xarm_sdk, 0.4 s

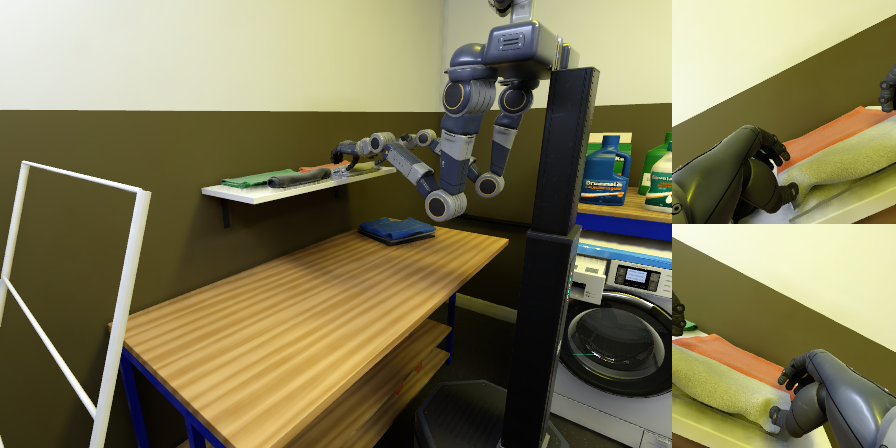R 598 -104 1197, 60 23 -77, 79 -5 61, 32, tips 15 24 124, 21 70 125, 4 70 125, -12 69 122, -28 71 109. L 595 96 1197, 60 -23 -77, -80 -5 -60, 32, tips 15 -23 124, 21 -70 126, 4 -70 126, -12 -69 121, -28 -71 109. Base. Camera -291 1158 1354, 64 -72 -28, -75 -66 -3
right.set_servo_cartesian([598.2, -103.6, 1196.6, 141.6, -12.1, 96.0])
right.set_gripper_position(280)
right.move_thumb(15.0, 23.8, 124.1)
right.move_index(21.2, 70.4, 125.4)
right.move_middle(3.8, 70.3, 125.4)
right.move_ring(-12.2, 68.8, 121.8)
right.move_little(-27.9, 71.3, 109.3)
left.set_servo_cartesian([594.9, 96.0, 1196.6, -141.9, -12.3, -95.9])
left.set_gripper_position(282)
left.move_thumb(14.9, -23.5, 124.4)
left.move_index(21.1, -70.2, 125.5)
left.move_middle(4.0, -70.4, 125.6)
left.move_ring(-12.5, -69.2, 121.3)
left.move_little(-28.0, -71.0, 109.3)
base.move(0.0, 0.0, 0.0)

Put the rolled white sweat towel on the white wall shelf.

right.set_servo_cartesian([601.3, -104.0, 1201.1, 142.2, -12.1, 95.9])
right.set_gripper_position(275)
right.move_thumb(15.2, 23.5, 124.2)
right.move_index(21.3, 70.0, 125.5)
right.move_middle(3.7, 70.3, 125.8)
right.move_ring(-12.2, 70.0, 121.8)
right.move_little(-27.8, 72.3, 109.2)
left.set_servo_cartesian([597.9, 96.0, 1200.2, -142.6, -12.4, -96.2])
left.set_gripper_position(274)
left.move_thumb(14.8, -23.8, 124.3)
left.move_index(20.9, -69.3, 125.4)
left.move_middle(4.0, -70.1, 125.7)
left.move_ring(-12.5, -70.1, 121.2)
left.move_little(-28.2, -72.0, 109.4)
base.move(-0.1, 0.2, 0.0)
